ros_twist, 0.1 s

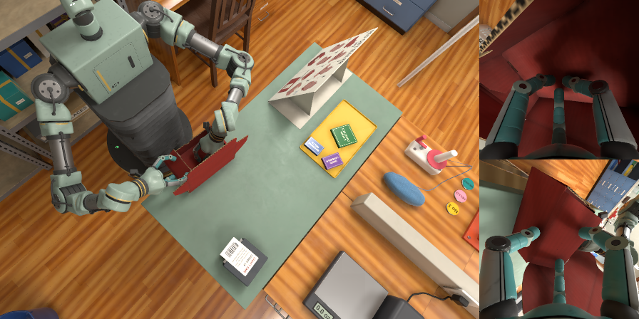R 496 -112 963, 9 79 -61, 7 61 79, 71, tips 0 -43 147, 37 22 147, -38 23 147. L 518 -1 882, 0 -47 -88, 2 88 -47, 14, tips 0 14 145, 14 -7 147, -14 -8 146. Base. Camera 762 -199 1919, -13 28 -95, 73 68 10

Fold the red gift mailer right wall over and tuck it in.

right_twist: {linear: {x: 0.007, y: 0.026, z: -0.024}, angular: {x: -0.68, y: 0.06, z: -0.02}}
right_gripper: {position: 0.071}
right_thumb: {thumb_x: 0.000, thumb_y: 0.000, thumb_z: 0.000}
right_index: {index_x: 0.008, index_y: -0.005, index_z: -0.011}
right_middle: {middle_x: 0.000, middle_y: 0.000, middle_z: 0.000}
left_twist: {linear: {x: 0.000, y: 0.000, z: 0.000}, angular: {x: 0.00, y: 0.00, z: 0.00}}
left_gripper: {position: 0.027}
left_thumb: {thumb_x: 0.000, thumb_y: 0.000, thumb_z: 0.000}
left_index: {index_x: 0.000, index_y: 0.000, index_z: 0.000}
left_middle: {middle_x: 0.000, middle_y: 0.000, middle_z: 0.000}
cmd_vel: {linear: {x: 0.000, y: 0.000}, angular: {z: 0.00}}
